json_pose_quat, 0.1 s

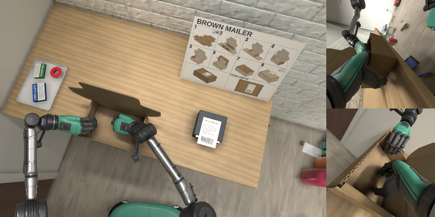R 619 113 869, 25 0 -97, 11 99 3, 46, tips 16 15 124, 21 76 125, 4 77 125, -13 77 122, -27 79 110. L 617 276 880, 43 -36 -83, 36 91 -20, 40, tips 15 -19 124, 21 -75 125, 4 -74 125, -12 -75 122, -28 -77 109. Base. Camera 455 -64 1874, 25 2 -97, 9 -100 0
{"right": {"position": [0.619, 0.113, 0.869], "rotation": [0.126, 0.058, 0.990, 0.007], "gripper": 0.046, "thumb": [0.016, 0.015, 0.124], "index": [0.021, 0.076, 0.125], "middle": [0.004, 0.077, 0.125], "ring": [-0.013, 0.077, 0.122], "little": [-0.027, 0.079, 0.110]}, "left": {"position": [0.617, 0.276, 0.880], "rotation": [0.250, 0.153, 0.944, -0.149], "gripper": 0.040, "thumb": [0.015, -0.019, 0.124], "index": [0.021, -0.075, 0.125], "middle": [0.004, -0.074, 0.125], "ring": [-0.012, -0.075, 0.122], "little": [-0.028, -0.077, 0.109]}, "base": [0.000, 0.000, 0.000]}

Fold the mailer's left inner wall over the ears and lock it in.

{"right": {"position": [0.621, 0.109, 0.854], "rotation": [0.123, 0.059, 0.991, 0.006], "gripper": 0.048, "thumb": [0.019, 0.015, 0.125], "index": [0.020, 0.078, 0.125]}, "left": {"position": [0.619, 0.275, 0.881], "rotation": [0.251, 0.153, 0.944, -0.151], "index": [0.021, -0.074, 0.125], "middle": [0.004, -0.075, 0.125], "ring": [-0.012, -0.074, 0.122]}}
